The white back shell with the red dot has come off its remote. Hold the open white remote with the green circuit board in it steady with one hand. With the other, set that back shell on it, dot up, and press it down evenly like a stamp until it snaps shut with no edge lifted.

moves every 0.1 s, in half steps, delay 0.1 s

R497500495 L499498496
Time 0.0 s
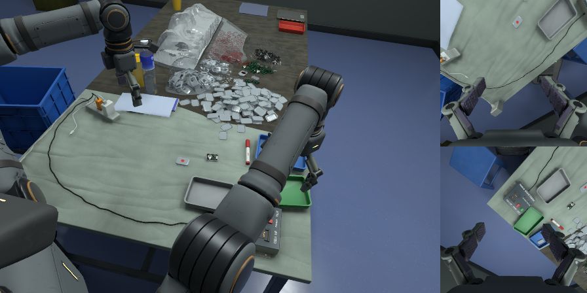C547 R548624350500600500445500584106e504589285 L443624417500600500555500416106e376579371

R497494495e502502500 L499494496
R497482495e502488502 L499482496e504482501
R499464494e500468500 L499464496e504464501
R498446492e505460503 L499444496e504446499
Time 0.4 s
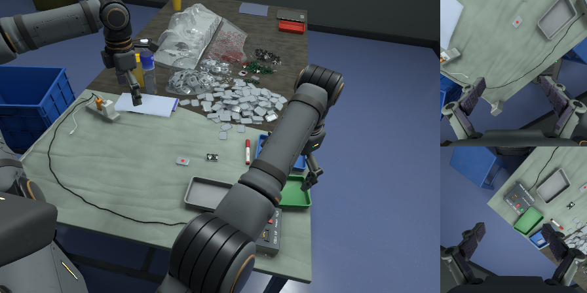C547 R548623351500600500445500584106e504589285 L443623417500600500555500416106e377578371

R498430492e510468506 L497428497e507432496
R498426492e512468508 L497424497e509426494
R497430495e508460507 L499428496e507428496
R497434495e503448503 L499432496e506432499
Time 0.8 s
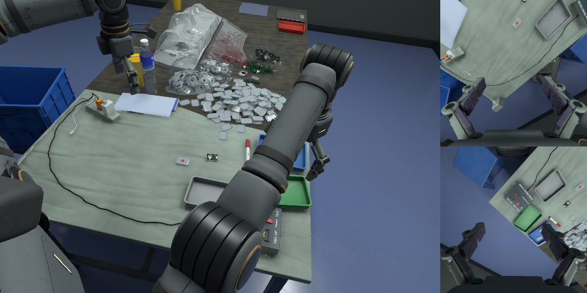C547 R548613350500600500445500584106e505583286 L443613416500600500555500416106e377569370

R497436495e500442502 L500434498e506434499
R497438495e500436500 L497436497e504436501
R497446495e493420495 L499444496e501444506
R496462493e490428494 L499460496e499458506
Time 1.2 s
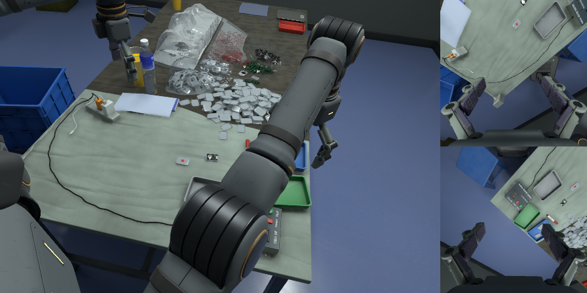C547 R548603351500600500445500584106e506574286 L443603417500600500555500416106e377558370

R496480493
hold
hold
hold
